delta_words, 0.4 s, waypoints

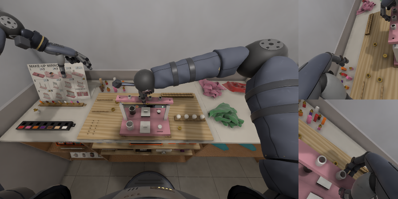R -26 394 363, 1 100 0, 1 0 100, 30, tips 15 23 125, 24 67 125, 6 67 126, -11 43 55, -22 42 51. L -355 272 435, 0 100 0, -77 0 -64, 96, tips 16 13 123, 24 -106 124, 6 -106 125, -10 -40 66, -21 -39 59. Base. Head 0 48. Camera 1455, 0 74 67, 100 0 0

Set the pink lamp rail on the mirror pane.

R down 6 away 2 ccw 1 tipright 2 close 15t501512498i499495499m500493498r500500500l500500500 L right 0t500499500i500500500m500500500r500500500l500500500
